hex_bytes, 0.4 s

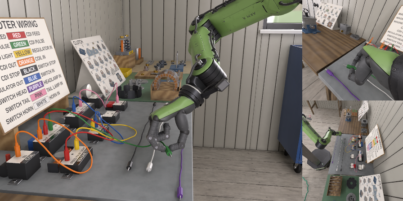R 33 296 589, -6 93 -36, -97 -14 -18, 1, tips 18 34 107, 19 55 109, 7 45 63, -10 43 56. Base. Camera 358, 0 28 96, 100 0 0

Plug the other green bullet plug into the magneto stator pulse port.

73B9566696C44E6711FFF800800800800800800800800800800800800800800800
